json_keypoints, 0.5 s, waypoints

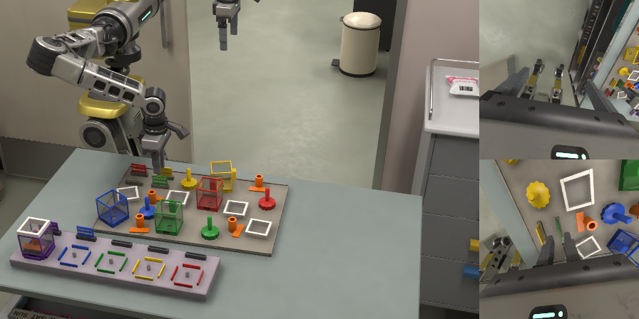R 302 -451 81, -1 1 -100, 4 -100 -1, 20. L 400 -53 307, 0 0 -100, 0 -100 0, 110. Base. Camera 895 -1863 1123, -21 80 -56, 97 25 0
{"right": {"points": [303.1, -451.9, 201.0, 301.1, -431.1, 81.2, 302.7, -471.2, 80.9]}, "left": {"points": [399.7, -53.2, 426.7, 399.8, -118.1, 306.6, 399.8, 11.9, 306.7]}, "base": [0.0, 0.0, 0.000]}

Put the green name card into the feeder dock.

{"right": {"points": [302.2, -452.4, 164.2, 300.5, -431.5, 44.3, 302.2, -471.6, 44.0]}, "left": {"points": [399.7, -52.9, 426.7, 399.7, -117.8, 306.7, 399.7, 12.2, 306.8]}}
